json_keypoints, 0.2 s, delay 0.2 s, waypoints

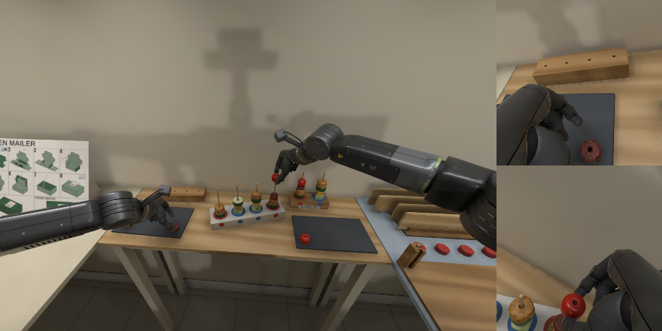R 612 2 174, -7 33 -94, 98 20 0, 13, tips 15 27 124, 15 65 125, 7 45 65, -10 42 58, -21 40 53. L 472 340 58, 18 -30 -94, -86 -52 0, 30, tips 15 -16 125, 15 -78 126, 6 -44 74, -10 -40 66, -22 -39 59. Base. Camera 89 17 547, 83 14 -54, 16 -99 0
{"right": {"points": [620.8, -38.2, 286.4, 595.9, -1.3, 173.7, 628.6, 5.4, 173.6], "thumb": [15.0, 26.7, 124.1], "index": [15.1, 65.4, 125.3], "middle": [6.6, 44.9, 64.9], "ring": [-9.9, 41.6, 58.0], "little": [-21.4, 40.3, 52.8]}, "left": {"points": [450.9, 375.8, 170.4, 450.8, 327.4, 57.8, 493.5, 353.2, 57.7], "thumb": [15.4, -15.9, 124.7], "index": [15.4, -78.0, 125.8], "middle": [6.0, -43.6, 74.1], "ring": [-9.6, -40.4, 65.7], "little": [-21.5, -39.2, 59.4]}, "base": [0.0, 0.0, 0.000]}

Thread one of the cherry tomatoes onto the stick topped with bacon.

{"right": {"points": [621.7, -38.3, 273.1, 603.7, 0.1, 160.5, 623.4, 4.0, 160.4], "thumb": [15.9, 34.4, 122.4], "index": [16.1, 57.4, 123.3], "middle": [6.6, 44.9, 64.8], "ring": [-10.0, 41.7, 57.8], "little": [-20.7, 39.6, 53.0]}, "left": {"points": [450.7, 375.0, 170.8, 451.0, 326.7, 58.1, 493.5, 352.9, 58.1], "thumb": [15.4, -16.1, 124.7], "index": [15.6, -78.6, 125.8], "middle": [5.7, -43.6, 73.3], "ring": [-9.6, -40.5, 65.8], "little": [-21.3, -38.5, 59.4]}, "base": [0.0, -0.7, 0.000]}
